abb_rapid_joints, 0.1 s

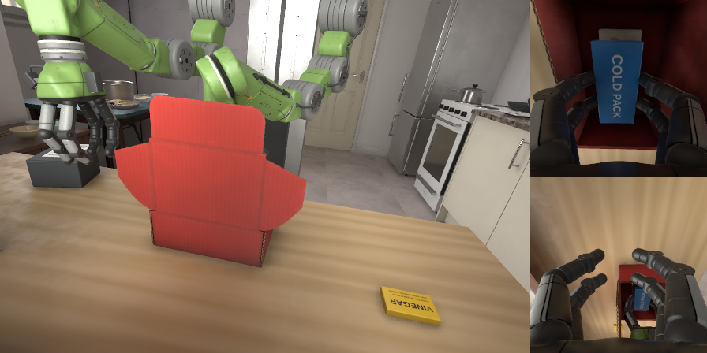R joints 6 21 57 36 127 148 -62, 614 -224 923, 3 11 -99, -100 1 -3, 34, tips 19 -25 146, 18 25 146, -18 25 147, -18 -25 146. L joints -23 14 41 52 128 137 -28, 545 -3 819, 0 0 -100, 100 1 0, 49, tips 19 30 146, 18 -35 146, -18 -35 146, -18 31 146. Torso joints 657. Base. Camera 1007 158 1103, -91 -14 -40, -19 98 9
T_ROB_R: MoveAbsJ [5.7,20.8,56.8,36.3,126.8,147.6,-62.4], vmax, fine, tool0;
T_ROB_R: g_MoveTo 33.6;
T_ROB_R: Set_thumb [18.8,-24.7,146.3];
T_ROB_R: Set_index [18.4,24.9,146.2];
T_ROB_R: Set_middle [-18.4,24.9,146.6];
T_ROB_R: Set_ring [-18.4,-24.6,146.2];
T_ROB_L: MoveAbsJ [-23.3,14.3,41.3,51.9,128.4,136.9,-27.9], vmax, fine, tool0;
T_ROB_L: g_MoveTo 49.4;
T_ROB_L: Set_thumb [18.6,30.3,146.4];
T_ROB_L: Set_index [18.4,-35.1,146.0];
T_ROB_L: Set_middle [-18.4,-34.6,146.2];
T_ROB_L: Set_ring [-18.4,30.8,146.1];
Set_torso [656.6];
Set_base [0.0,0.0,0.0];

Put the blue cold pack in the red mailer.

T_ROB_R: MoveAbsJ [5.7,20.7,57.0,36.3,126.8,147.6,-62.4], vmax, fine, tool0;
T_ROB_R: g_MoveTo 33.7;
T_ROB_R: Set_thumb [18.8,-24.8,146.2];
T_ROB_R: Set_index [18.4,25.0,146.1];
T_ROB_R: Set_middle [-18.4,25.0,146.6];
T_ROB_R: Set_ring [-18.4,-24.7,146.2];
T_ROB_L: MoveAbsJ [-23.2,14.6,37.4,53.3,132.1,131.6,-24.9], vmax, fine, tool0;
T_ROB_L: g_MoveTo 34.8;
T_ROB_L: Set_thumb [18.5,17.4,142.8];
T_ROB_L: Set_index [18.4,-14.2,141.1];
T_ROB_L: Set_middle [-18.4,-12.7,141.2];
T_ROB_L: Set_ring [-18.4,11.2,140.6];
Set_base [0.0,0.1,0.0];
